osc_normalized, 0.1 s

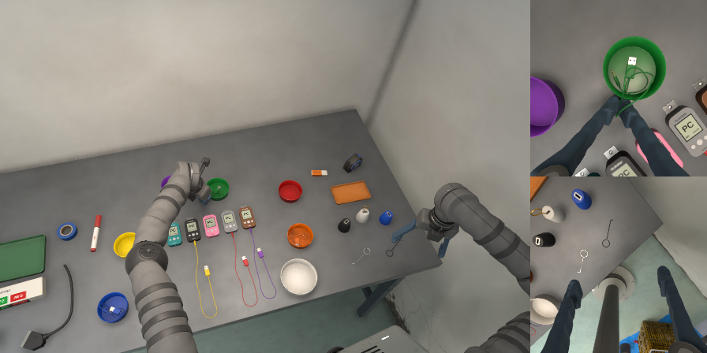R 435 -385 193, 0 0 -100, -42 -91 0, 124. L 746 263 20, 22 -14 -97, -61 -79 -3, 0. Camera 19 162 1227, 56 -9 -83, -10 -99 4

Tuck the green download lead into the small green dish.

[0.000, 0.000, 0.000, 0.000, 0.000, 0.000, -1.00, 0.006, -0.020, 0.054, 0.000, 0.000, 0.000, 1.00]
